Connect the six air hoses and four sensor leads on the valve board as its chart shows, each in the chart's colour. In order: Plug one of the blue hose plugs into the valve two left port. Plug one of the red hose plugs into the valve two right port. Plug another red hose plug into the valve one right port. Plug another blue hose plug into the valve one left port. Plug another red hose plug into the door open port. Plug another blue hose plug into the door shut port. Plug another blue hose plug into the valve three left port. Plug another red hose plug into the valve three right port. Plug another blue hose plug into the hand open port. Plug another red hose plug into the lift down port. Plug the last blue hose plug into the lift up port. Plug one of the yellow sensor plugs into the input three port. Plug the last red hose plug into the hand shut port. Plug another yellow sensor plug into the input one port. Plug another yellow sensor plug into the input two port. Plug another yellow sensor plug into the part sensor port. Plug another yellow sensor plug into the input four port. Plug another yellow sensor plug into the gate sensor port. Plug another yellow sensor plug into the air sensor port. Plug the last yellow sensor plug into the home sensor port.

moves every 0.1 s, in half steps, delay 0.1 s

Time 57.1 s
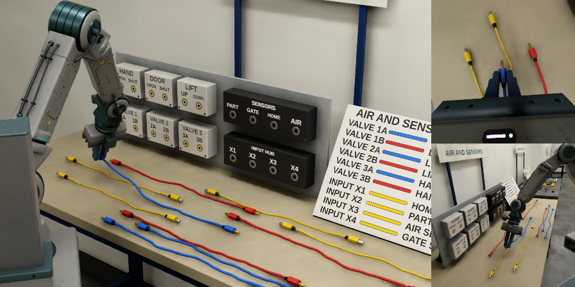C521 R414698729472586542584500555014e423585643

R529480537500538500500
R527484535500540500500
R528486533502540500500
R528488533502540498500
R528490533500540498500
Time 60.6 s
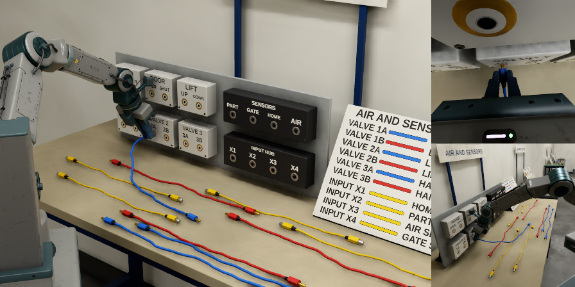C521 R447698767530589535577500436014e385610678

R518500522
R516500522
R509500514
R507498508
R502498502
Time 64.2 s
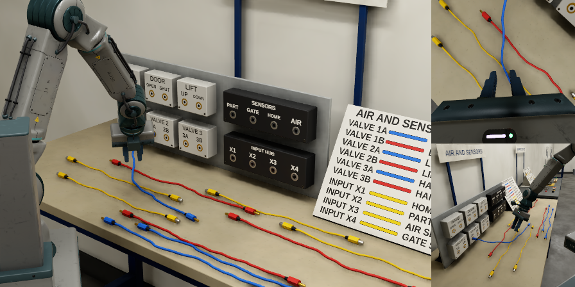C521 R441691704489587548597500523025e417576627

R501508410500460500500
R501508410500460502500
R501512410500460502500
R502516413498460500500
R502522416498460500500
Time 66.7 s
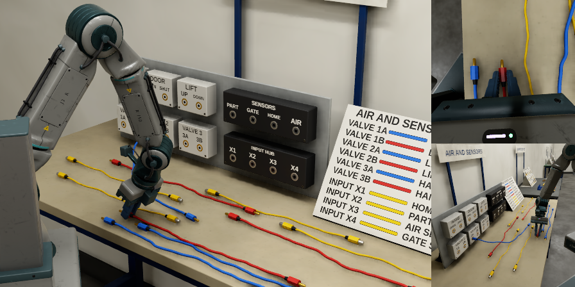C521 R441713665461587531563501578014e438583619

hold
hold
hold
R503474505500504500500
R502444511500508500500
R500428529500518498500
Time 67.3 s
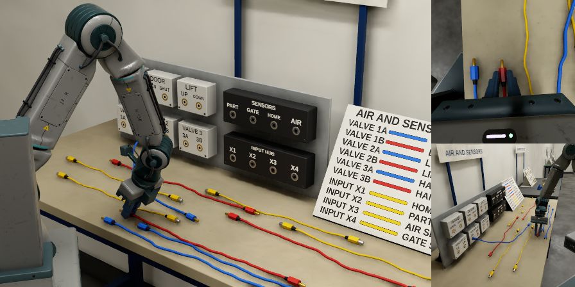C521 R441711665461587532564500577014e436582618

R499432551500526500500
R500450576502532500500
R499468590502536500500
R500482594502538500500
R503486591502538500500
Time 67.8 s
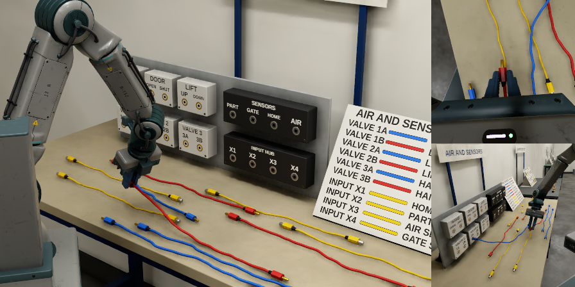C521 R441696680471587540580500559014e422575618

R502490586502538500500
R501492582500538500500
R501492580500538500500
R502492576500538500500
R501490572502540498500
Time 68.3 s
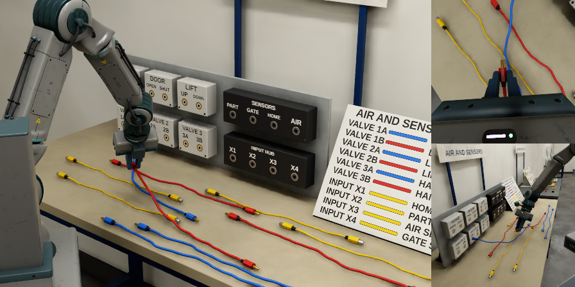C521 R442694703485587547596501529014e420576626

R501490570502538498500
R502492568500538500500
R502494566500538500500
R500494566500538498500
R501492562502538500500
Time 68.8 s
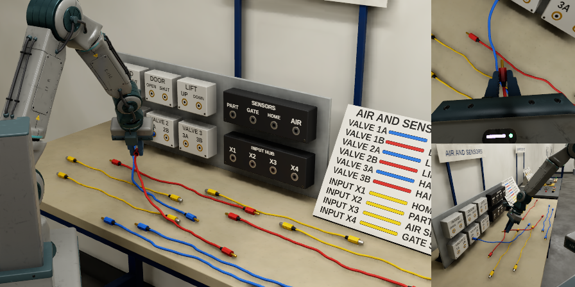C521 R442692721503587549600500494014e412578637

R503494560502538500500
R508498559500538500500
R509502555500538500500
R511506552500536498500
R514508542502532498500
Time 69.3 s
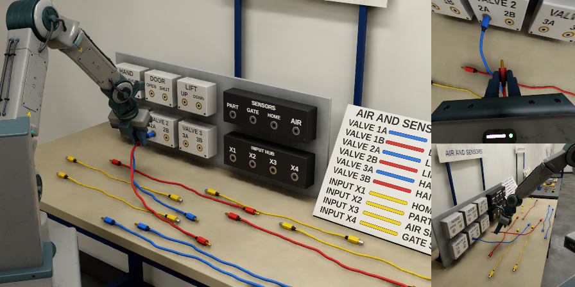C521 R444692737519587545592500460014e396584653

R514510538502528500500
R518512532500526500500
R520516531500524500500
R520520531500516500500
R522520529
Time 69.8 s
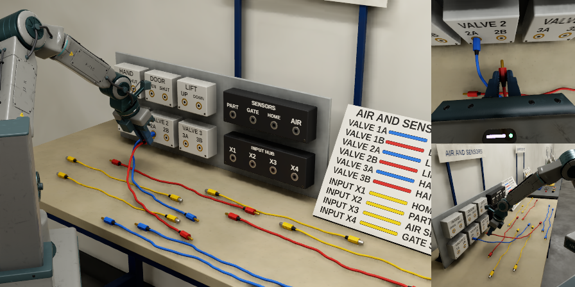C521 R448695746531587539578500438014e385595666

R516514520
hold
R500500500
hold
R502500500
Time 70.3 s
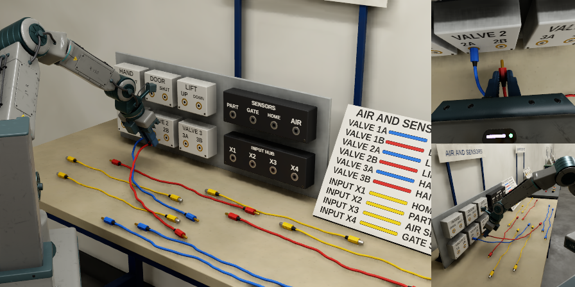C521 R451698751532587538577500436014e386600670

R507500508
R511500515498500502500
R515502517
R516500520
R515500517
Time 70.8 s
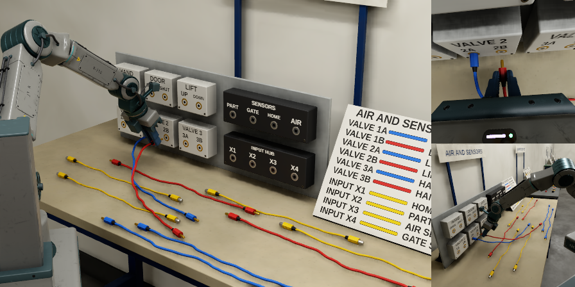C521 R453698753531588537577500436014e387602672

R513500515
R511498515
R511498515
R515498517
R516498520
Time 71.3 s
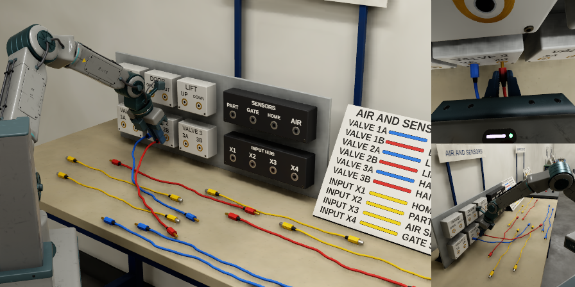C521 R457698757531588537577500436014e390605675

R516498520
R520498523
R518500522
R513498515
R508498510
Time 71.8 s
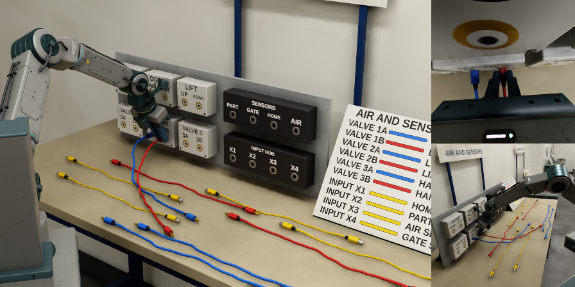C521 R458698759530589535577500436014e392608677

R503498503
R500498500
R498498498
hold
hold
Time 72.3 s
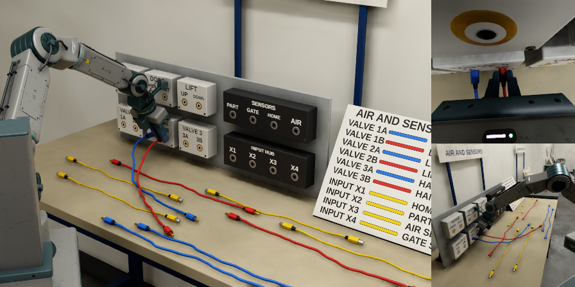C521 R458698759531588537577500436014e391607676

R498498500500500500511
hold
hold
hold
R497496497
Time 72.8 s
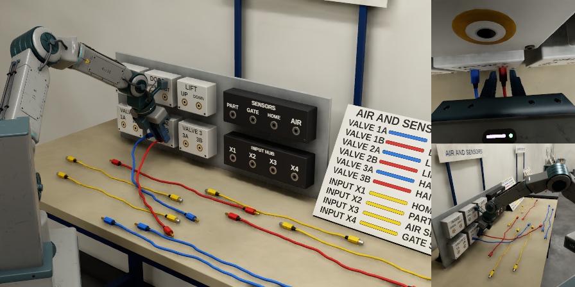C521 R458698759531588537577500436025e391607676

R485480483
R476462470500498500500
R470460469500490500500
R470474477500480500500
R474486486500472500500
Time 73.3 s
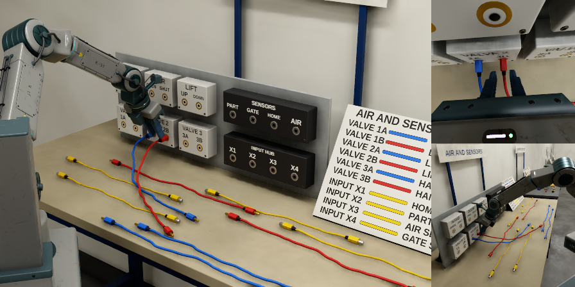C521 R454692754530588538579500438025e388600670

R477492491500468500500
R475496493500464500500e532474474
R473498494500460500500e534478475
R468502495500460500500e540482476
R470504498500460500500e543486479
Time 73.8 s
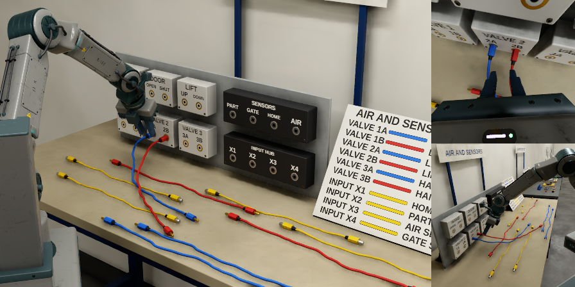C521 R446690752517587546594500465025e396592662

R469508500500460500500e545492483
R469510500500460500500
R469512500500460500500
R469512500500460500500
R471512500500460500500
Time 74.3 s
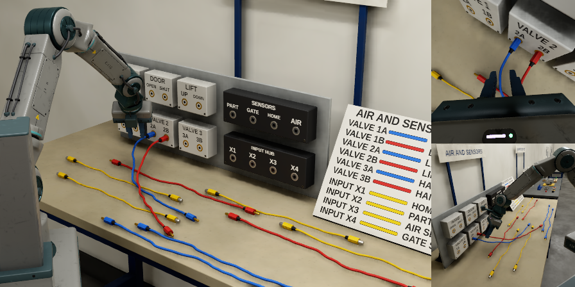C521 R438692751500587549600500501025e406590658

R471514500500460500500
R474514498500460500500
R474516498500462502500
R478514499500464502500
R480516500500466500500
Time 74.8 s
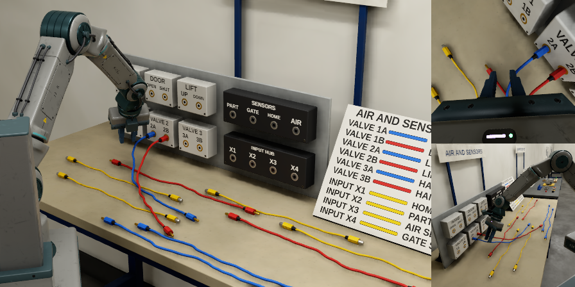C521 R431695751482587546593500537025e415592658

R480514500500468500500
R480516498500470500500
R482516498500470500500
R484516499500470500500
R484516499500470500500
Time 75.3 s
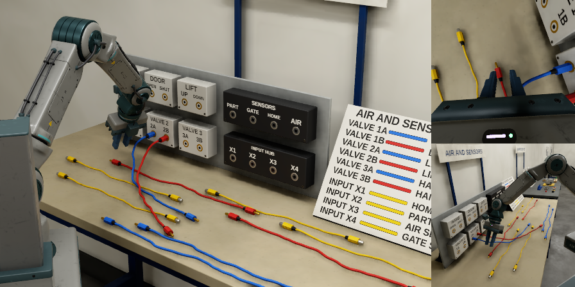C521 R426699751469587539578500562025e420597660

R486516499500472500500
R490512500500480502500
R496506499500490500500
R498502500500496500500
hold
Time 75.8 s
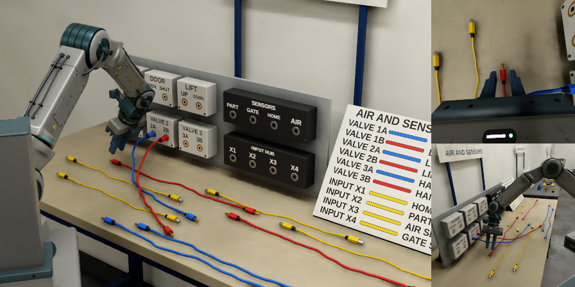C521 R423702751462587532564500577025e424601663

hold
hold
R500518500
R500536500500502500500
R500542500
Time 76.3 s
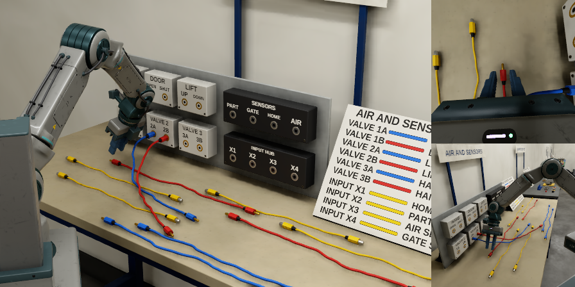C521 R422704751462587532563500577025e424602664

R500532498
R500526498
R500522500
R500514500
hold
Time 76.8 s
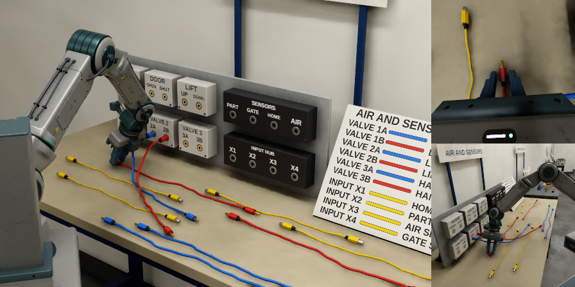C521 R422712751462587532564500577025e426606666

hold
R502502500500502500475
hold
hold
hold
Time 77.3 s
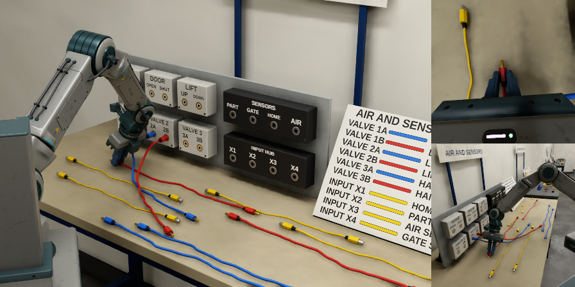C521 R423713751462587532565500576014e426606666

hold
hold
R500470500500502500500
R500442502500508500500e476464480
R500430502502518500500e466454476
R497440505502528500500e464458476
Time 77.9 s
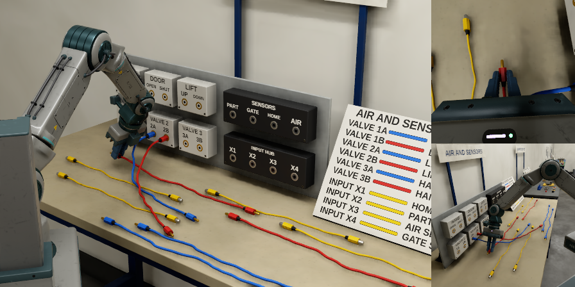C521 R423705751463587534568500573014e424603664

R498450508500534500500e464462478
R494456509500538500500
R493462515500540500500
R492468517500540500500
R490478520500538500500
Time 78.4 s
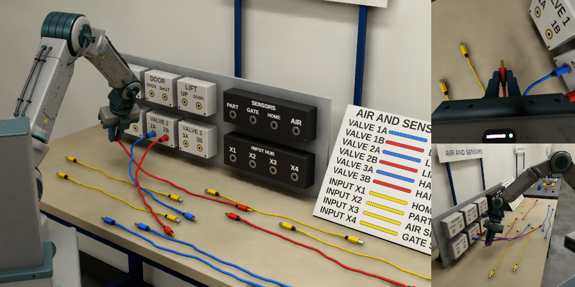C521 R422693754476586544588500547014e414593659

R487488522500538500500
R487498524500540500500
R487502522500540500500
R488500520500540498500
R490496518500538498500
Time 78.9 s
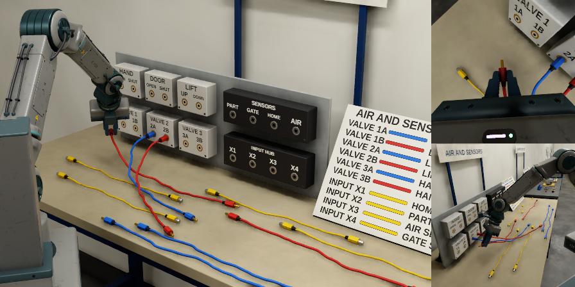C521 R419692759493587549599500513014e402591661

R494496519502538500500
R500498520502540500500
R504504517500538500500
R507506516500536500500
R510506512500534500500
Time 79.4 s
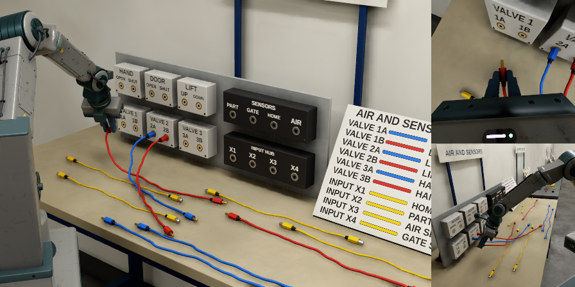C521 R418692764511587549598500478014e386594665

R508506512500530500500
R508506510500528500500
R509508508500528500500
R509506508500526500500
R507506508500526500500
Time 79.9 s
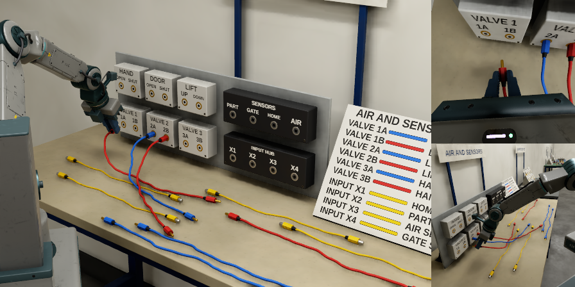C521 R421693767524587544588500453014e374601670

R508506510500528500500
R510508510500526500500
R517516518500516498500
R523520525500508498500
R518516520500502500500
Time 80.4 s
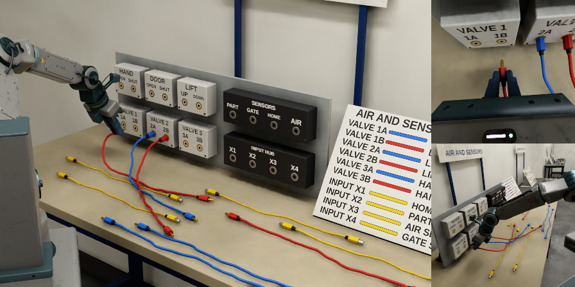C521 R424696770532586538577499436014e367610675

hold
hold
hold
R507502508
R514500513
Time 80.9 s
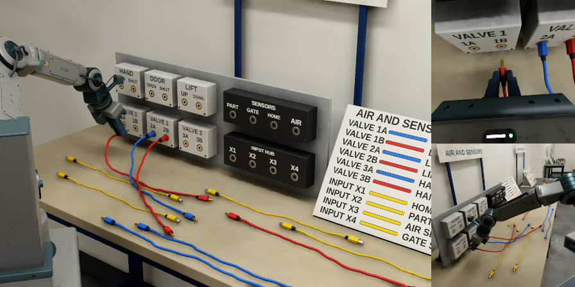C521 R426698772532586538577500436014e368613678

R519500518
R517500518
R515500517
R513500517
R513500515
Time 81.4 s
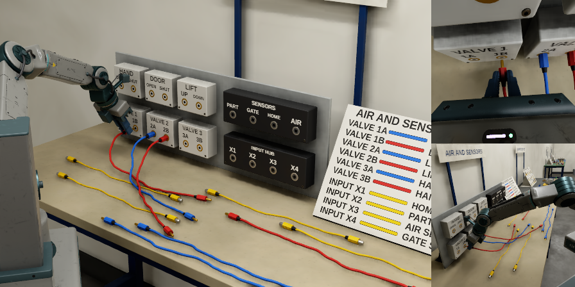C521 R430698777532587538577500436014e372617681

R513498515
R513498515
R516498520
R518498520
R518498522
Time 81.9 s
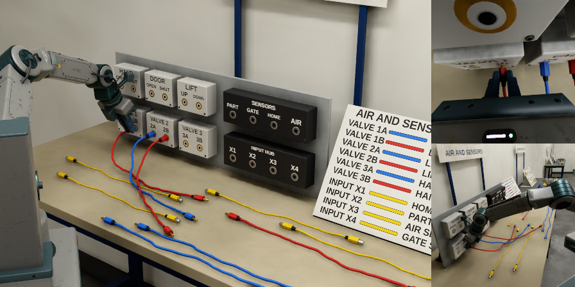C521 R432698780532587537577499436013e376620683

R518500520
hold
R509498508
R503498503
R500498498
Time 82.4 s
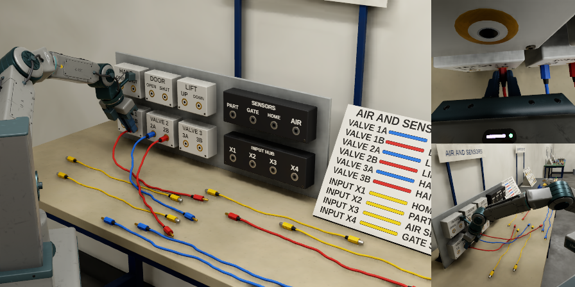C521 R433698781531587537577500436013e377621684

R498498498
hold
R498498498
R498498498
hold
R498498498500500500511
hold
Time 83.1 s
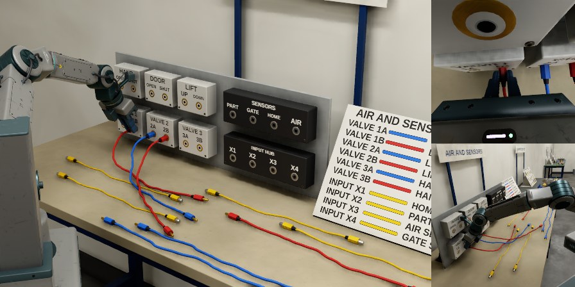C521 R433698780532587538577500436013e376620683

hold
hold
R497496497
R487480485
R478462471
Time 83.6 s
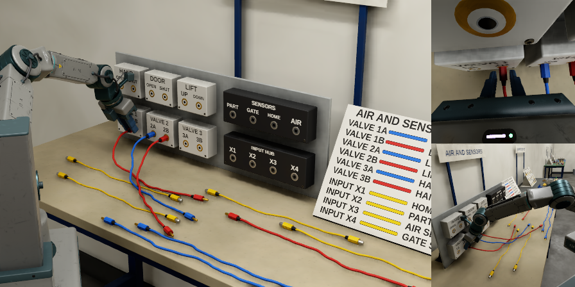C521 R432698780532587538577500436024e376620683

R474458460500490500500e475446462
R479466455500480500500
R488478450500472500500
R493484445500468500500
R499492440498464500500
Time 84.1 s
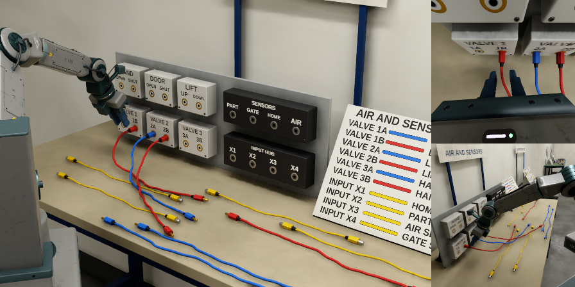C521 R427689770527586543584500446024e373605673

R499498436498462500500
R502502433498460500500
R503504431500460500500
R503506429500462500500
R503506427498462500500
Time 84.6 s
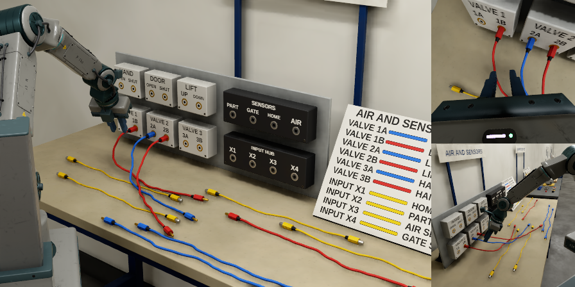C521 R426688753511586549598500479024e389588658

R502506425498460502500
R505506421498460502500
R506506415498460500500
R502506413500460500500e540480445
R503506409500460500500e532482448
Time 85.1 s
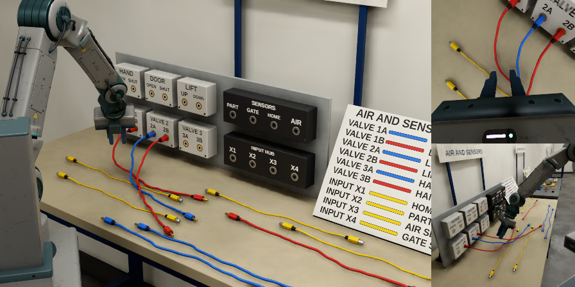C521 R427690733493587550599499514024e407580643

R505506403498460500500
R506508395498460502500
R505510391498462502500
R506508387498464500500
R506508385498466500500
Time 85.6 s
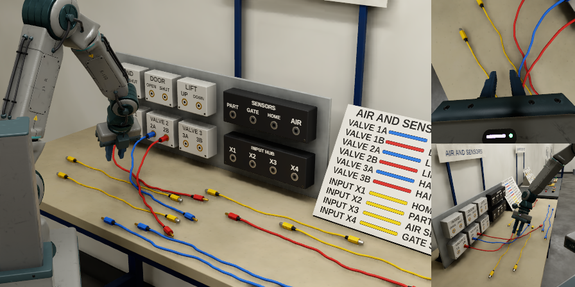C521 R428691706476586544588500548024e413575629

R506508385498468500500
R508510385498472502500
R508512385498476502500
R510516388498478500500
R508524395498482500500
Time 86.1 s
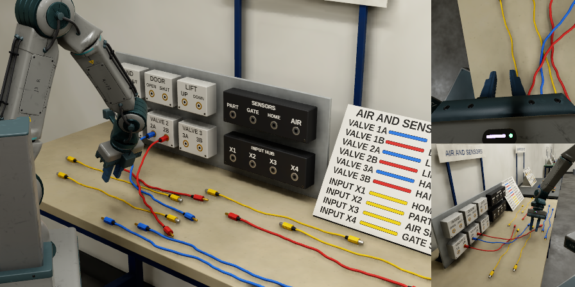C521 R429693676465586536572500569024e413572618

R507534409498486500500
R506538434
R503536456498494500500
R501522478
R502508492
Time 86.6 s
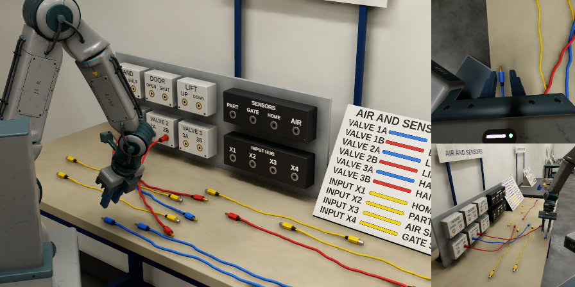C521 R431701656462586533564499577024e418573615

hold
hold
hold
hold
R500520502
R500538502
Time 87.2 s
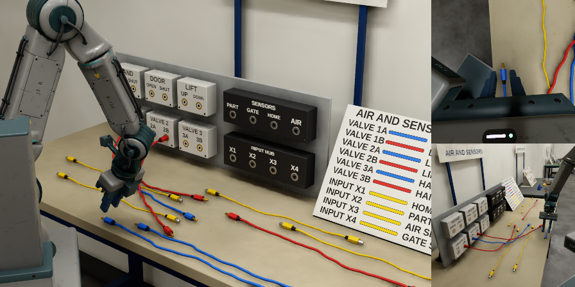C521 R431702655462587532564500577024e419573615

R500542502500502502500
R500532500
R498526500
R500524500
hold
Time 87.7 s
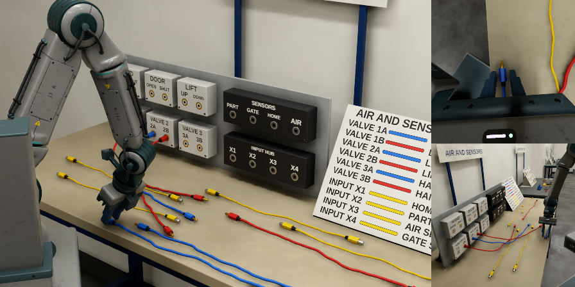C521 R431712655461586532564500577024e428578619

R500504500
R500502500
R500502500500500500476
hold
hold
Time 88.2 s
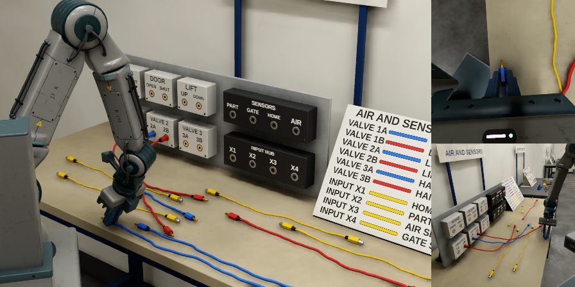C521 R431712655461586532564500577013e430579620

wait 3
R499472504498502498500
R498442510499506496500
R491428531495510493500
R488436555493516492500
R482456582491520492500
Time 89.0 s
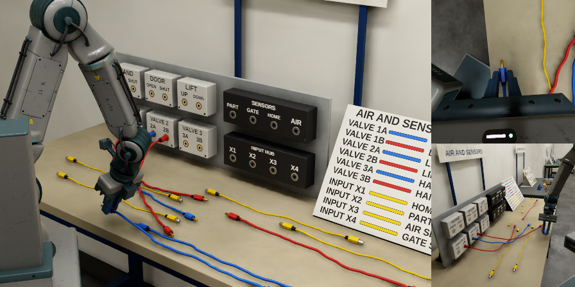C521 R430703658465588532567500574015e418573616

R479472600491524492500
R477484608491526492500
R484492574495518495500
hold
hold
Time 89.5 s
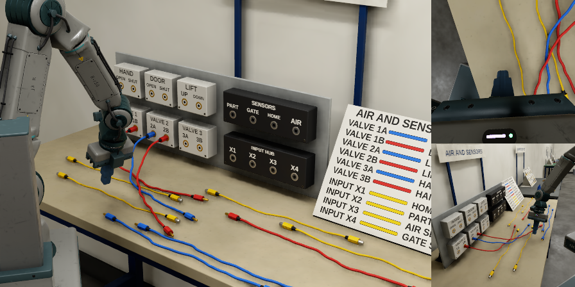C521 R425696681477593530580500561000e408571620

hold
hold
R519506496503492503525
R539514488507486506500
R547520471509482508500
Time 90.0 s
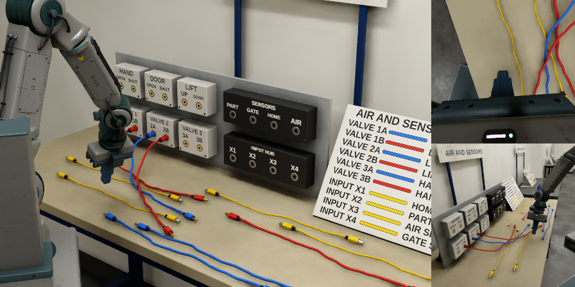C521 R426696680476592531579500562000e409572620

R536520455509482508500
R511518437507486506500
R489514426505490505500
R482510431505492505500
R489510446505494505500
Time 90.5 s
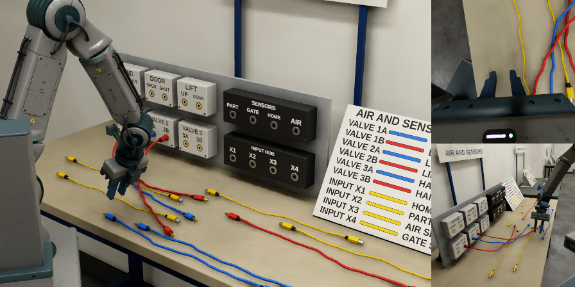C521 R433701668466588533570500572025e418574619

R496508472
hold
R498500498
hold
R500504500
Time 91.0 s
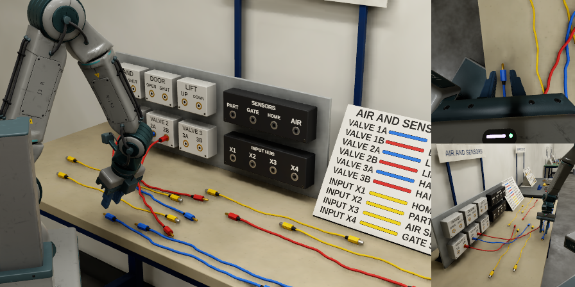C521 R431702661463586534568500573025e419574616

R500520500498502500500
R500536500
R500538500
R498532500500502500500
R498526500
